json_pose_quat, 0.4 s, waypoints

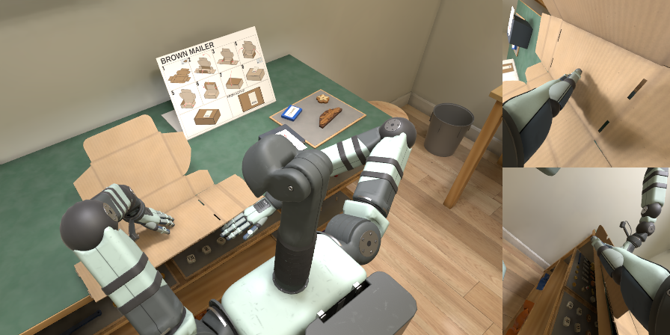R 325 -114 810, 4 32 -95, 12 94 32, 26, tips 46 87 62, 23 122 80, 3 129 86, -13 120 84. L 496 129 821, 16 33 -93, -5 94 32, 28, tips 47 -87 63, 21 -123 78, 3 -132 80, -15 -122 82. Base. Camera -223 311 1753, 57 -44 -70, -61 -80 1
{"right": {"position": [0.325, -0.114, 0.810], "rotation": [0.008, 0.064, 0.984, 0.164], "gripper": 0.026, "thumb": [0.046, 0.087, 0.062], "index": [0.023, 0.122, 0.080], "middle": [0.003, 0.129, 0.086], "ring": [-0.013, 0.120, 0.084]}, "left": {"position": [0.496, 0.129, 0.821], "rotation": [0.082, -0.013, 0.983, 0.166], "gripper": 0.028, "thumb": [0.047, -0.087, 0.063], "index": [0.021, -0.123, 0.078], "middle": [0.003, -0.132, 0.080], "ring": [-0.015, -0.122, 0.082]}, "base": [0.000, 0.000, 0.000]}

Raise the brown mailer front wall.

{"right": {"position": [0.374, -0.119, 0.825], "rotation": [-0.001, 0.079, 0.996, 0.052], "thumb": [0.047, 0.088, 0.063], "ring": [-0.015, 0.122, 0.082]}, "left": {"position": [0.494, 0.132, 0.811], "rotation": [0.075, -0.010, 0.977, 0.198], "gripper": 0.012, "index": [0.025, -0.118, 0.084], "middle": [0.006, -0.124, 0.091]}}
